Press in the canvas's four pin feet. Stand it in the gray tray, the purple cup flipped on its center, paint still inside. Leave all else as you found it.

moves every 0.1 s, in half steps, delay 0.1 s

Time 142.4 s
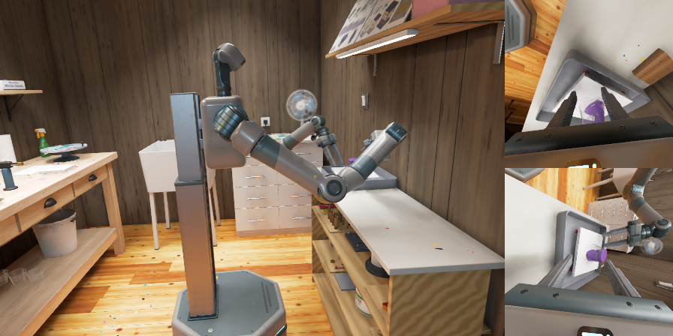C514 R625585602489557582502418557080e564590521 L611607666533587463574500567058e523593721

L498498499500500500497
L499498497500500500497
L499498497500500500497
L499498497500500500497
L498496499500500500497
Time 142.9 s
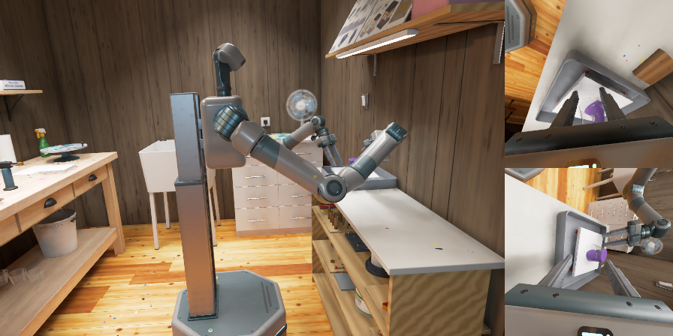C514 R625585602489557582502418557080e564590520 L611607666533587463574500567050e522593721

L498496499500500500497
L498496499500500500497
L498498499500500500497
L498498499500500500497
L498498499500500500497
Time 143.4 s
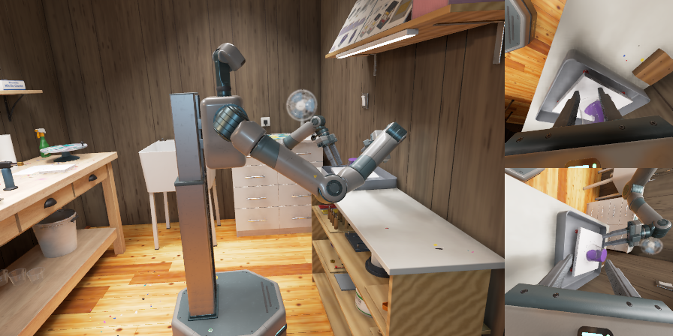C514 R625585602489557582502418557080e564590521 L611607666533587463574501567043e523593721

L498498499501500498497
L497498497501500498497
L497498497500500500497
L499498497500500500497
L498498499500500500497
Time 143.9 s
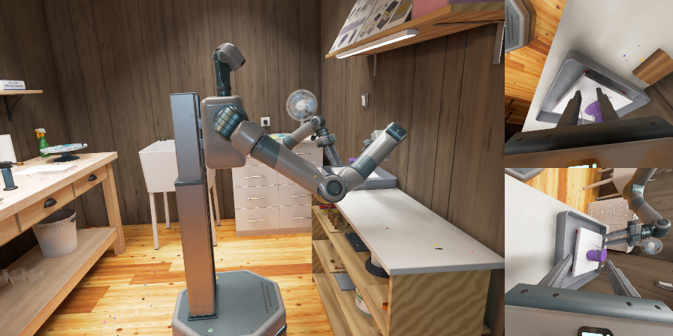C514 R625585602489557582502418557080e564590521 L610607666533587463574500567035e522593721

L498498499500500500497
L498498499500500500497
L498498499500500500497
L499498497500500500497
L499498497500500500497
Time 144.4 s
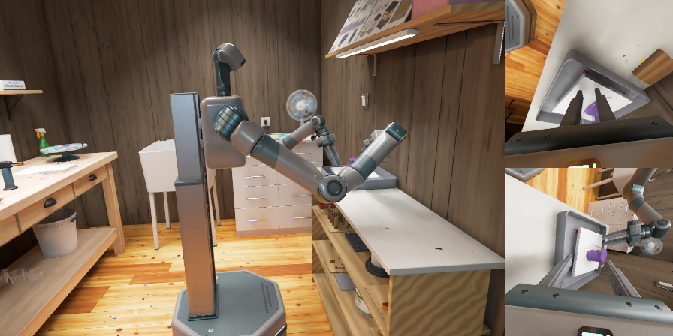C514 R625585602489557582502418557080e564590521 L611607666533587463574500567028e522593721

L498498499500500500497
L498496499500500500497
L498496499500500500497
L498498499500500500497
L498498499500500500497
